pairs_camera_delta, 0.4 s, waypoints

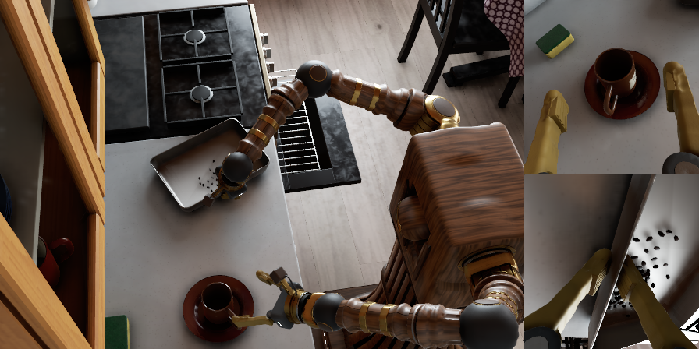R -99 43 1657, -20 29 94, -51 -84 15, 2. L -24 267 1335, -75 0 66, 44 -74 51, 100. Camera 2330, 0 -56 -83

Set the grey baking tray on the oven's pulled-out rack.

R: position x=+29 y=-52 z=-10 rotation rx=+7.6 ry=-7.3 rz=-1.1 grip=-2 | L: position x=+0 y=+0 z=+0 rotation rx=+0.3 ry=+0.2 rz=-0.2
